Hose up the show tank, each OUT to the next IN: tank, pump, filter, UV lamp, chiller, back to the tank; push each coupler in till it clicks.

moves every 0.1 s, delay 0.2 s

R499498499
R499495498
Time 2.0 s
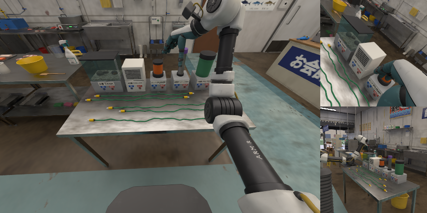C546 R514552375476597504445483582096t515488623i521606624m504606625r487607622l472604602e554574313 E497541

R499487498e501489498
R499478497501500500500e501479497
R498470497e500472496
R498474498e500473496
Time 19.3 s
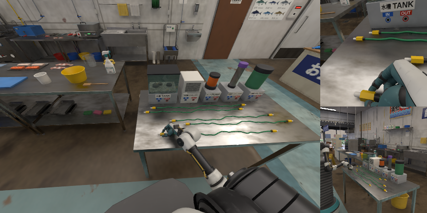C544 R509666352430571494497506600006t513530624i516558625m506545563r490542556l478542551e572635255 E476542

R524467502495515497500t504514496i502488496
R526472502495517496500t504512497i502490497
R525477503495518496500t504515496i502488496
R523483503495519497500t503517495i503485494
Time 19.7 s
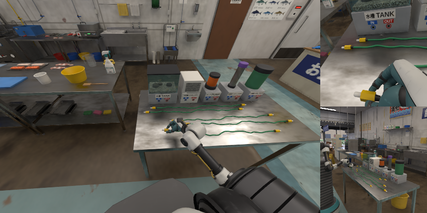C544 R518653353433574503516511598006t513530624i516558625m506545562r490543556l478542550e583629257 E476542

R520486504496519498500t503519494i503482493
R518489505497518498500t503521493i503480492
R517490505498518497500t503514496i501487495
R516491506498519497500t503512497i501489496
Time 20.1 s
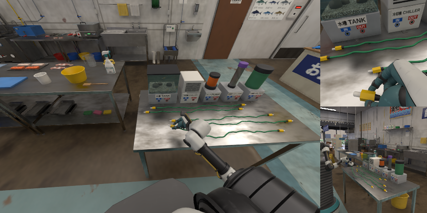C544 R526648355437576514539516591005t513531624i517558625m506545562r490543556l478542550e587627257 E476542

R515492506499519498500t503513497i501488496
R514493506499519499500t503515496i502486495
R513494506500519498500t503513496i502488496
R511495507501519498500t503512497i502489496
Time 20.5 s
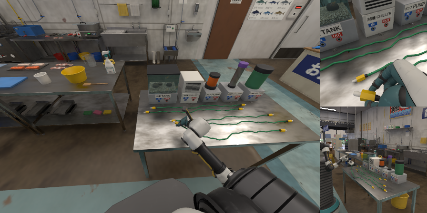C544 R535644358446578530564516575006t513531624i516558625m506545562r490543556l478542550e582630258 E476542

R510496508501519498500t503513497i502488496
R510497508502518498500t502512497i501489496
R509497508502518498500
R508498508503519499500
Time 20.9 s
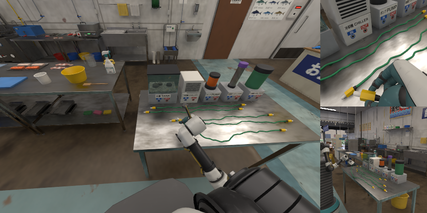C544 R540643362457579544582513556006t513531625i516559625m506545562r490543556l478542550e569636259 E476542

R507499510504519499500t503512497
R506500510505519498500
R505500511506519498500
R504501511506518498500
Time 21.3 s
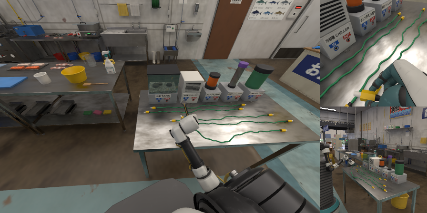C544 R544643366472577557594510533006t513531624i516559625m506545562r490543556l478542550e557639262 E476542

R503502512507517497500
R502503512507517497500
R500503513508517497500
R499504515509516497500
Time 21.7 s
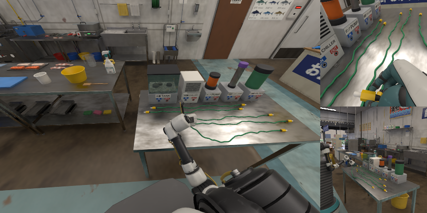C544 R546644371488572568599505512006t513531624i516559625m506545562r490543556l478542550e548640264 E476542

R497505517510515497500
R496507519510514498500
R495507519508511498500
R496504512505506498500
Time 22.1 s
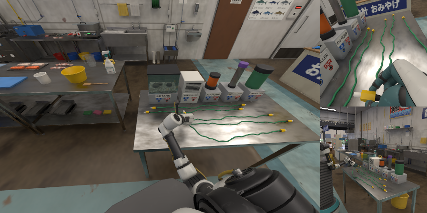C544 R547646378507563577600501491006t512531624i516559625m506545562r490543556l478542550e540640269 E476542

R498500504
hold
R500498498500500501500
hold
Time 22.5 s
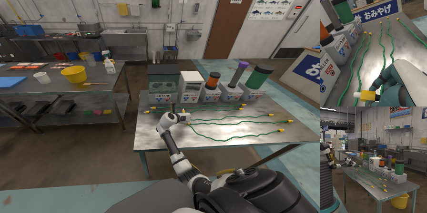C544 R546648382514558580599499483006t512531624i516559625m506545562r490543556l478542550e535638274 E476542

R499498499
B501500501
B506497510
B517493526
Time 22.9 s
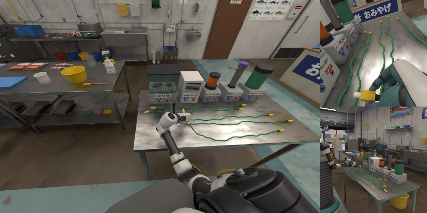C544 R546648382514558580599500483006t512531624i516559625m506545562r490543556l478542550e535638274 E476542

Rt504514496i502487495 B527489541
Rt505517495i503484494 B532487547
Rt505519494i503482493 B529488544
Rt505513497i502488497 B521491531
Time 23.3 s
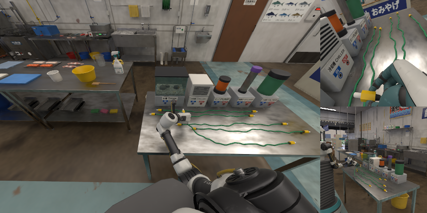C544 R546648383513559580599500483006t512531624i516558625m506545562r490543556l478542550e535638276 E476542

Rt505512497i502489497
hold
hold
hold
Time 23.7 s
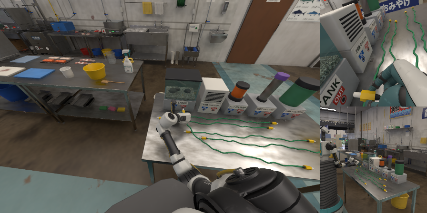C544 R546647381514559580599500483006t513531624i517559626m506545562r490543556l478542550e536638272 E476542

hold
hold
hold
hold
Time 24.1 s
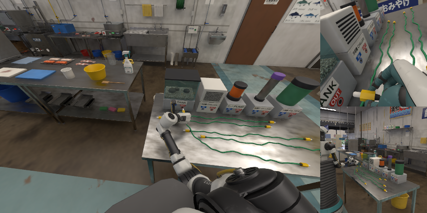C544 R546648383514559580599500483006t513531624i517559626m506545562r490543556l478542550e535638275 E476542

hold
hold
hold
R500505505496502501500
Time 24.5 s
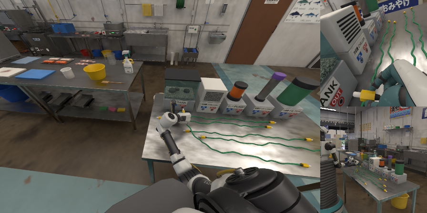C544 R546647383514558580599500483006t513531624i517559626m506545562r490543556l478542550e535638275 E476542

R501511512492504502500
R502516520488505502500
R502518525486505503500
R502514525488505503500t503514496i501486494
